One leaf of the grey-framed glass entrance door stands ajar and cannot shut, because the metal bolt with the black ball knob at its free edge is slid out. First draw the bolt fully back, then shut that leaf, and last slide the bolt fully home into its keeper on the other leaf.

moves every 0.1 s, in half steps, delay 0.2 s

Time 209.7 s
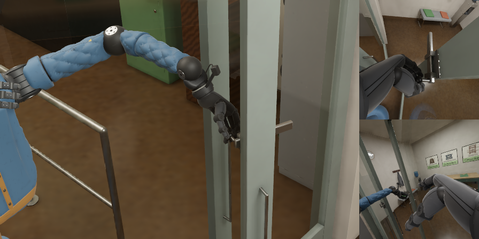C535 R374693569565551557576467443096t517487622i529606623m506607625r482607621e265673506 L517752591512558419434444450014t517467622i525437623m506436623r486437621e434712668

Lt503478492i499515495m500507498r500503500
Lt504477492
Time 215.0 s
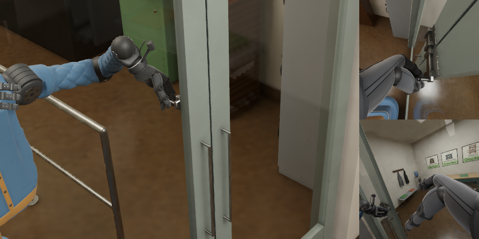C535 R374694568564551557576468443096t517487622i529606623m506607625r482607621e265673506 L473754640536565433457448426002t517462623i524443624m506444623r487446621e410758706

L491488516t500501500i500499500m500499500r500499500
L491490511i500499500m500499499r500498500
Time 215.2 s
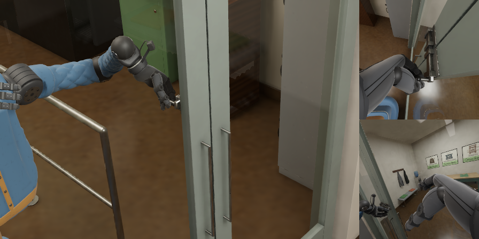C535 R374693568564551557576467443096t517487622i529606623m506607625r482607621e265673506 L473753640537565433458448426005t517464623i524442625m506443624r487446621e411757706

L492494503t500498499i500499499m500500498r500497500
Lt500497499i500500499m500501498r500497500
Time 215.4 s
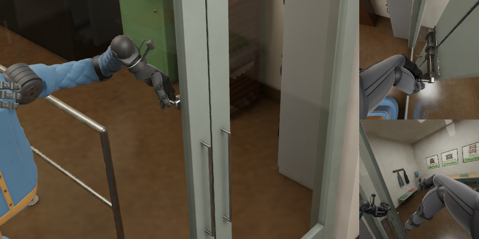C535 R374693569564551557576467444096t517487622i529606623m506607625r482607621e265673506 L473753641537564433458448426012t517468624i525440625m506440625r487445621e411757706

Lt500502499i501495499m500496499r499490500
R496498499 L494496500t500510499i501488499m500489499r499484500
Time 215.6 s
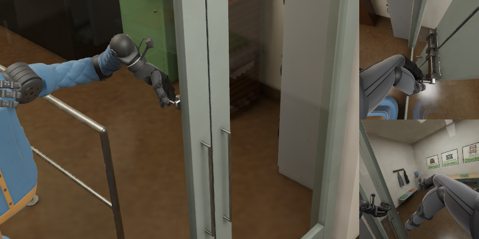C535 R374693569564551557576467444096t517487622i529606623m506607625r482607621e265673506 L473752641538564433458448426015t517469624i525438625m506438625r487443621e411757706

L491490508t500518499i502483499m500487499r498481500
L487486515t500520500i502482500m500482500e495496506
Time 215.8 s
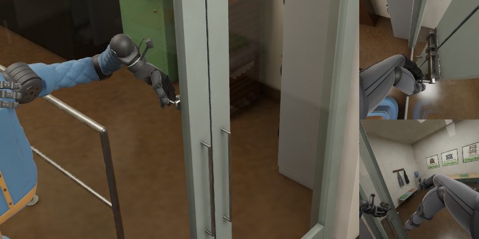C535 R374693569564551557576467444096t517487622i529606624m506607625r482607621e265673506 L473752641538564433458448426018t517470623i525435625m506435624r486438621e411756706

L481474526t500515500i501487500m500485500r499486500e490492512
R496498499 L474462536m500491501r499490500e488488514
